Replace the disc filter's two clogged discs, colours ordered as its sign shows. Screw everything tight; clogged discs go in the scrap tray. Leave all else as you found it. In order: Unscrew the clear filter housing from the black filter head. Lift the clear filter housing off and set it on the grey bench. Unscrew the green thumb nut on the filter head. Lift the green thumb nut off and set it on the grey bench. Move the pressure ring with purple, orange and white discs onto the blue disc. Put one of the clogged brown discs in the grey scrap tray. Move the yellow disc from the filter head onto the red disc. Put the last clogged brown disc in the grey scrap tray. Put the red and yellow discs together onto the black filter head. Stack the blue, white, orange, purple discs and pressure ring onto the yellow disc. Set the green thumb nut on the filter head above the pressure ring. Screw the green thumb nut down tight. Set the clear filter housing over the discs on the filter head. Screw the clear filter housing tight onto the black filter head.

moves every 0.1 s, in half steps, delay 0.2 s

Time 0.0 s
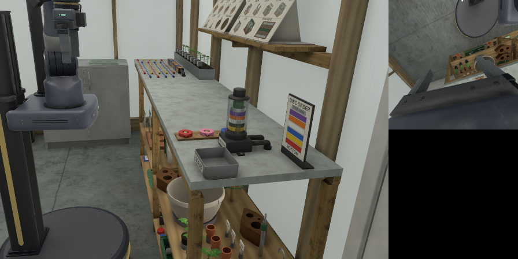C521 R417536475500600500485500599110e381463550

hold
B501497499
B502489498
R501500499 B505478497
B507467495
B510457493
B511448491
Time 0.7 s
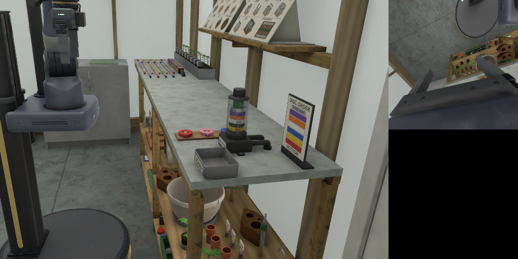C521 R419535467500600500486500599110e384463542

B513442490
B513438490
B514436490
B514435489
B514435489
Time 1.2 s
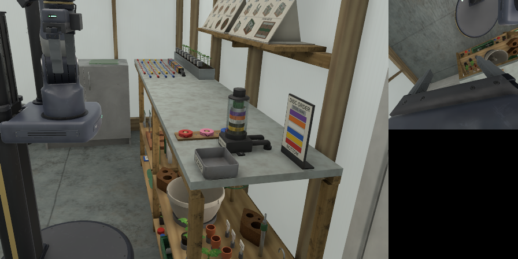C521 R427536434500600500490500599110e394463511

B513439490
B512444491
B511451491
B509460493
B506471495
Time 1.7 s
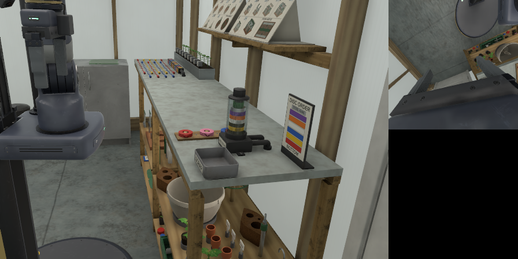C521 R433536401500600500494500600110e404463479

B504481497
B502491499
hold
hold
hold
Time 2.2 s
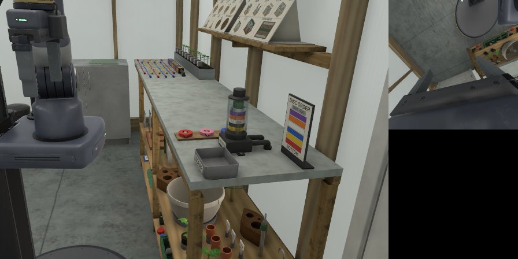C521 R435536392500600500495500600110e406463470

hold
R514500515500514500460
R530500532500530500460
R550502554500542500460
R564506572500550500460
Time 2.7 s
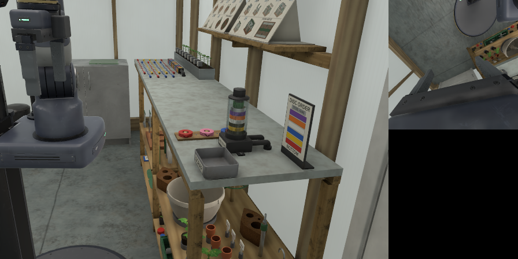C521 R438536395500600500505500600096e406462472

R576510585500556500467
R583512589500556500500
R586512592500556500500
R586514592501556499500
R586514592501558499500
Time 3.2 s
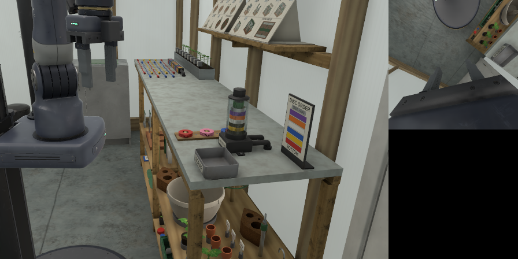C521 R459538417499600499552501585054e406461480

R586514592501556499500
R586514592501556499500
R586514592501556499500
R587514591501556499500
R587514591501556499500
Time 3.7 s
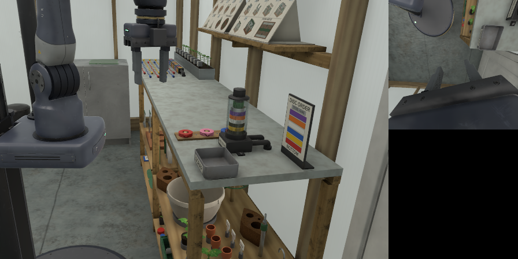C521 R482542441499600500588501547054e411462481

R589516592501558499500
R589516592500558500500
R589516592500556500500
R584516591500556497500
R584514591500556497500
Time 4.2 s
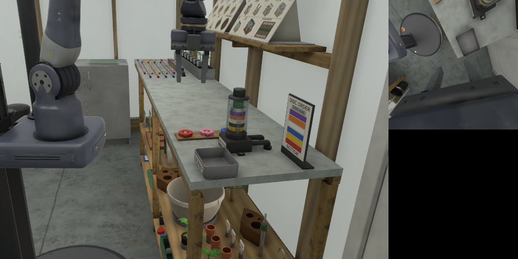C521 R506546466499600499600501497054e426465482

R587514591501556499500
R587518591501556499500
R586518589501558499500
R578516581501556499500
R568514570501554499500
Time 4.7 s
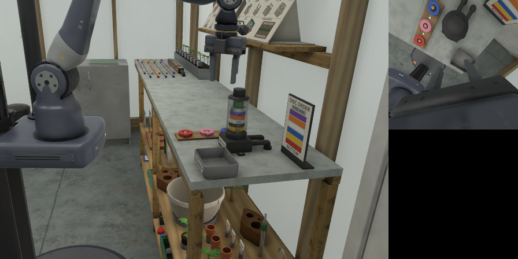C521 R529551490499600500585500447054e447474489

R549512553499546499500
R531510534499536499500
R514504515501520499500
hold
R499498499
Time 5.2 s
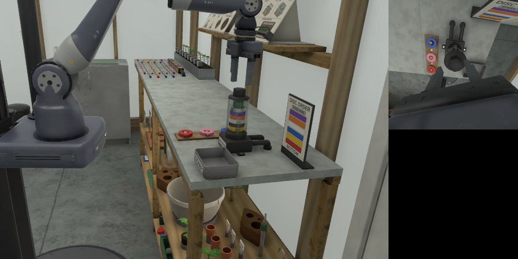C521 R541554503500600500560500420054e458482494

hold
R499500499500500500500
hold
R495502494
R491506484
R488514481
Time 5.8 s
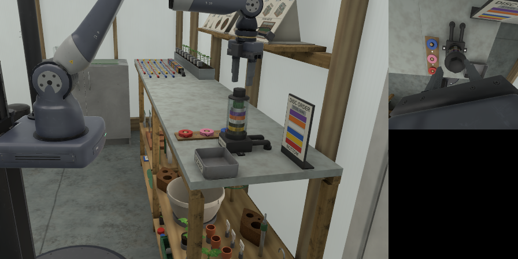C521 R541554503500600500559500420054e458482494

R491522487
R495526494
R499526499
R499522499500500500460
R499510499500500500460
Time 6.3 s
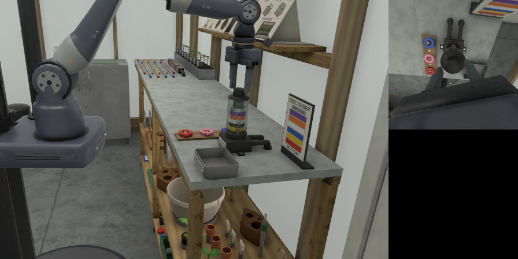C521 R540560500500600500559500420054e458482493

R499500499500500500460
R497498500500500500460
R499498499499500499490
R499498499499500499490
R499498499500476500490
R499498499500430500500
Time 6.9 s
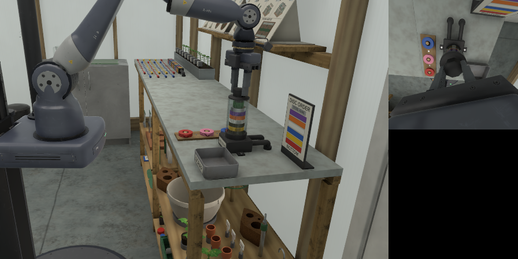C521 R540562500499600500559500420038e458482493

R499496499500396500500
R499496499501386499500
R499496499501384499500
R499496499501386499500
R499496499500386500500
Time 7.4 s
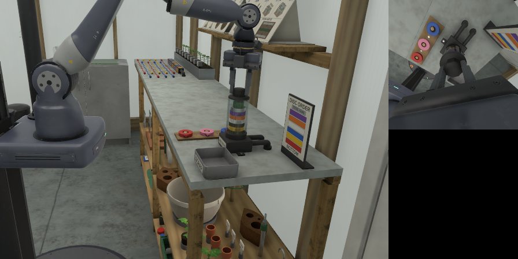C521 R540562500500600499598500483038e458482493

R499496499501386501500
R497496497501386501500
R497496497501386501500
R497496497501386501500
R497496497501386501500
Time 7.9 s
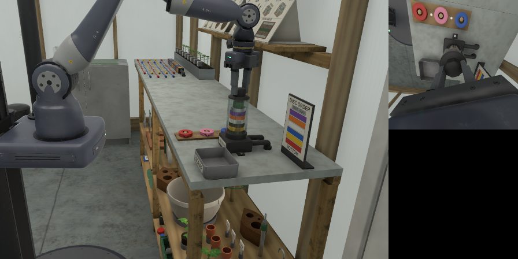C521 R540562500500600499563500578038e458482493

R497496497501386501500
R497496497500388503500
R497496497500388503500
R497496497500386503500
R497496497500384503500
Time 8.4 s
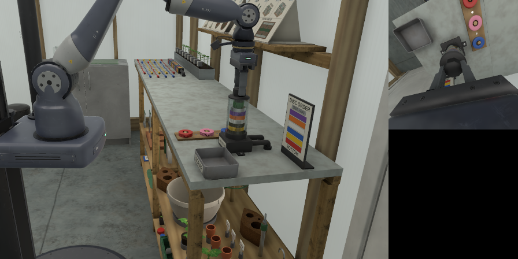C521 R540562500501600500464500593038e458482493

R497496497500386503500
R497496497499388501500
R497496497499384501500
R497496497499384501500
R497496497499386501500
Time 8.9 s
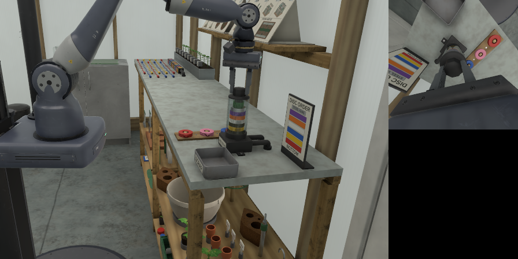C521 R540561500501600500401501514038e458482493

R497496497499388501500
R497496497499386501500
R499496496499386501500
R499496496497384500500
R497496497497410500500
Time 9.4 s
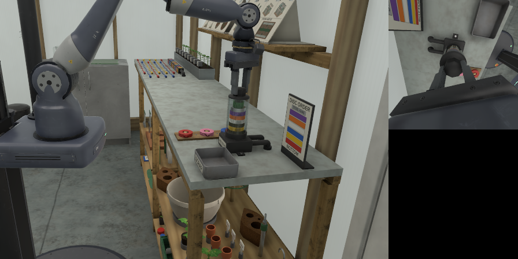C521 R540561500500600501439500421038e458482493

R497498497497456500500
hold
hold
R499498496499500499510
hold
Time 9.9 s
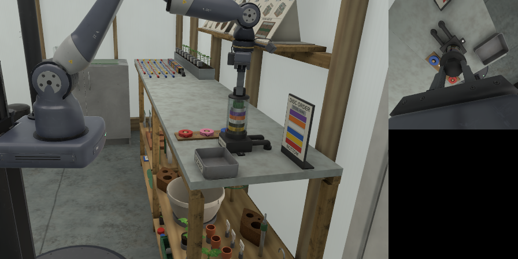C521 R540561500500600500486500401038e458482493

R499498499
hold
R497498500500508500516
R499498499500548500500
R499498499500590500500
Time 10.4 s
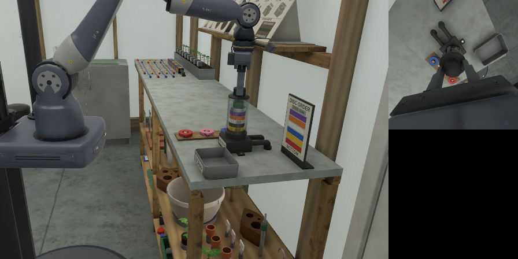C521 R540561500500600500486500401052e458482493

R497498500500610500500
R497498500500616500500
R497498500500616500500
R499498499500616500500
R497498497500614500500
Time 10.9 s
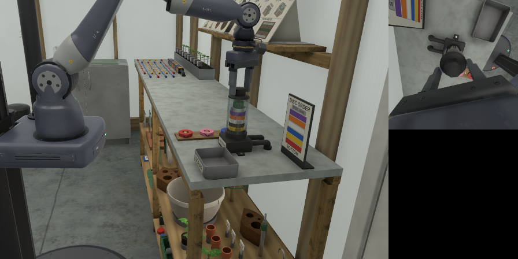C521 R540561500500600500415500447064e458482493

R497500497500616500500
R499498499500616500500
R497498500500614500500
R497498500500614500500
R499498499500614500500
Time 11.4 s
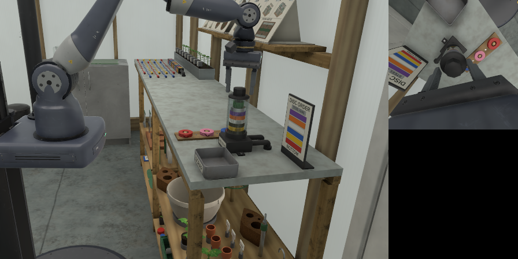C521 R540561500500600500413500549064e458482493

R499498499500614500500
R499500499500616500500
R497498500500616500500
R497498500500614500500
R499498499499614499500
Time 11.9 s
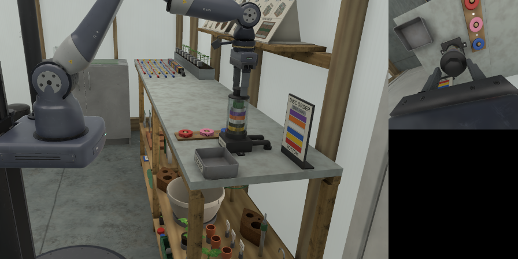C521 R540561500500600500502500600064e458482493

R499498499499616499500
R497498500500616500500
R496498498500616500500
R497498497500614500500
R499498499500608500460
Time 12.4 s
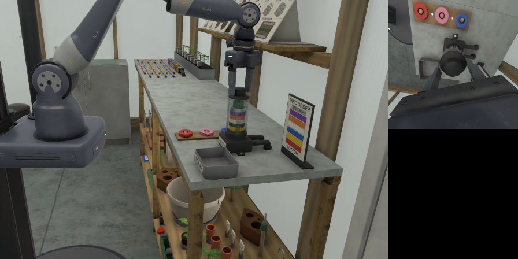C521 R540561500500600500588501547064e458482493

R499500499500568500460
R499500499499524499460
hold
R497496500501500499500
R497498500501500499460
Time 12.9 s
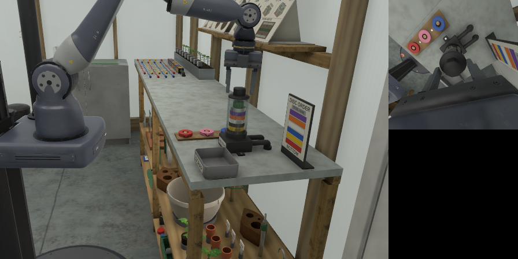C521 R540561500500600499599500486060e458482493

R499498499500500500460
R499500499500500500461
R499498499500492500500
R499498499500452500500
R499498499500410500500
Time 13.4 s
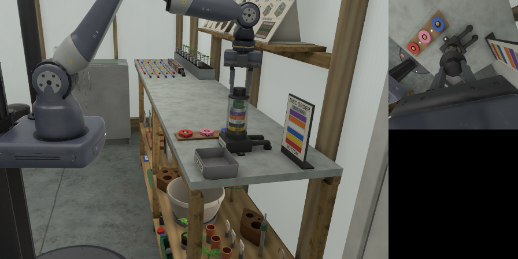C521 R540561500500600500599500487038e458482493

R499498499500390500500
R499498499500386500500
R499498499500384500500
R499498499500384500500
R497498497500386500500
